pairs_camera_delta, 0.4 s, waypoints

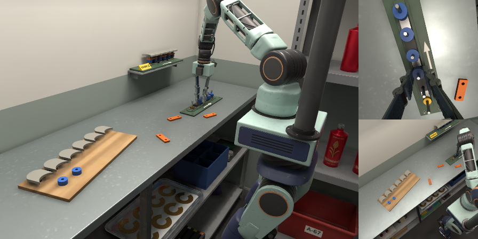R 111 -114 1554, -6 92 38, 86 24 -45, 25. Base. Camera 531, 6 -92 -38

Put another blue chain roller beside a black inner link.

position x=+0 y=+0 z=+0 rotation rx=-0.2 ry=+0.0 rz=-0.1 grip=+15 | base forward=+0 left=+0 turn_left=+0.0
